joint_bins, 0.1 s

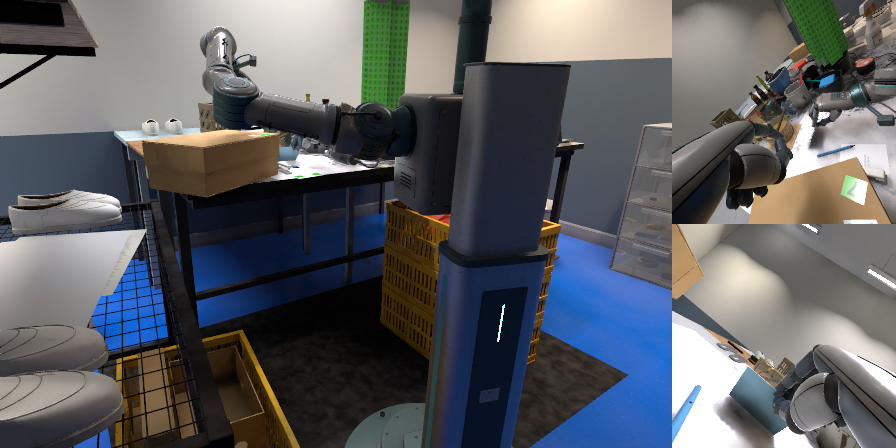R joints 71 -16 114 41 -12 25 -124, 728 272 857, 61 39 -69, 58 37 73, 0, tips 16 45 120, 23 57 122, 7 54 123, -8 29 64, -17 31 56. L joints 140 78 62 80 -42 -84 5, 559 442 1000, 12 -11 -99, -92 36 -15, 0, tips 33 -78 94, 29 -110 116, 6 -29 74, -8 -26 69, -19 -28 64. Torso joints 631. Camera -800 504 1083, 92 -23 -32, -24 -97 1

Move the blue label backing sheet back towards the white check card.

132 122 127 114 135 122 128 0 128 128 128 128 128 128 128 128 128 128 128 128 128 128 128 128 128 128 127 128 128 128 0 128 128 128 128 128 128 128 128 128 128 128 128 128 128 128 128
